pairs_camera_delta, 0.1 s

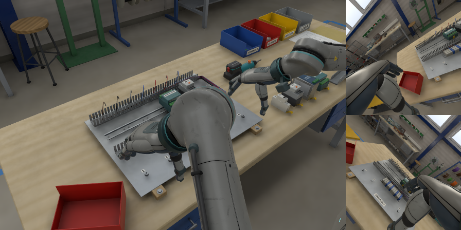R 213 -38 800, -5 72 69, -77 -47 43, 93, tips 15 -10 122, 21 103 119, 4 105 123, -13 105 119, -28 102 98. L -33 95 553, 0 74 67, 80 40 -45, 93, tips 15 10 122, 21 -103 119, 4 -105 123, -13 -106 119, -28 -102 98. Camera 766, 0 -74 -67

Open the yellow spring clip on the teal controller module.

R: position x=-32 y=-14 z=+42 rotation rx=+2.0 ry=-0.5 rz=+3.6 thumb thumb_x=+0 thumb_y=+0 thumb_z=+0 ring ring_x=+0 ring_y=+0 ring_z=+0 | L: position x=+0 y=+0 z=+0
